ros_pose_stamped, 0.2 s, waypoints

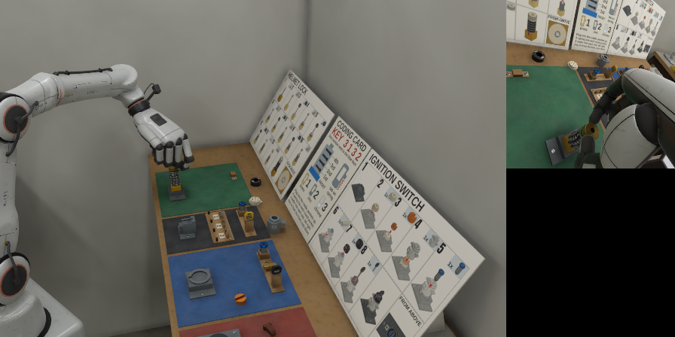R 609 10 87, 2 -3 -100, 11 -99 3, 12, tips 24 43 154, 25 87 157, 9 64 89, -14 61 79, -31 59 72. Base. Camera -207 -997 800, 66 57 -49, 64 -76 -1
pose: {position: {x: 0.6090, y: 0.0102, z: 0.0874}, orientation: {x: 0.998, y: 0.054, z: 0.008, w: 0.015}}
gripper: {position: 0.0115}
thumb: {thumb_x: 0.0244, thumb_y: 0.0428, thumb_z: 0.1544}
index: {index_x: 0.0250, index_y: 0.0873, index_z: 0.1566}
middle: {middle_x: 0.0092, middle_y: 0.0641, middle_z: 0.0893}
ring: {ring_x: -0.0141, ring_y: 0.0611, ring_z: 0.0791}
little: {little_x: -0.0311, little_y: 0.0592, little_z: 0.0718}
base: {forward: 0.0000, left: 0.0000, turn_left: 0.000}

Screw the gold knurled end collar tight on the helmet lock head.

pose: {position: {x: 0.6092, y: 0.0116, z: 0.0863}, orientation: {x: 0.994, y: -0.112, z: -0.003, w: 0.020}}
gripper: {position: 0.0000}
thumb: {thumb_x: 0.0256, thumb_y: 0.0497, thumb_z: 0.1520}
index: {index_x: 0.0260, index_y: 0.0807, index_z: 0.1540}
middle: {middle_x: 0.0093, middle_y: 0.0641, middle_z: 0.0892}
ring: {ring_x: -0.0143, ring_y: 0.0614, ring_z: 0.0786}
little: {little_x: -0.0305, little_y: 0.0592, little_z: 0.0719}
base: {forward: -0.0001, left: 0.0001, turn_left: 0.000}
